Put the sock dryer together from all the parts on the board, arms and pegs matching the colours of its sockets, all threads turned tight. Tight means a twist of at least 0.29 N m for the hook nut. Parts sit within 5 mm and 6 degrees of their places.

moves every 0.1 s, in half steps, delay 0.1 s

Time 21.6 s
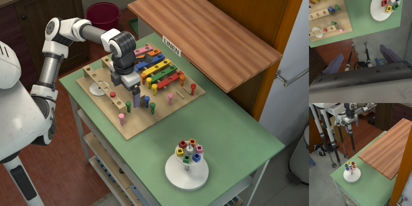C551 R477756474499600499561500420110e415733529

hold
R502500502502500498500
R505500506507500491460
R510500515514500480460
R517502526523500469460
R525510542528500463460
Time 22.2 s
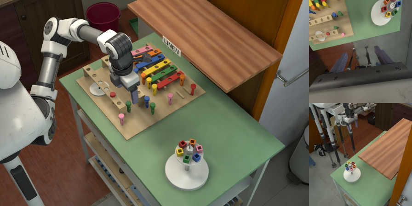C551 R479756477512599508561500421067e412733529

R528522557532502460471
R530538569525502469500
R526552574516500480500
R521570578505500493500
R515588585496500502500
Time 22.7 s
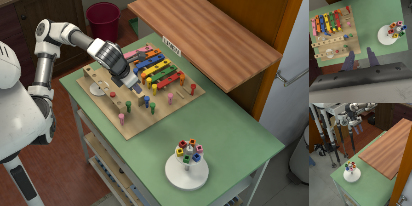C551 R485767494533591526561500420038e403742536

R504604586493500507500
R489612580491500505500
R475616569492502501500
R466616560492502497500
R475610561492502499500
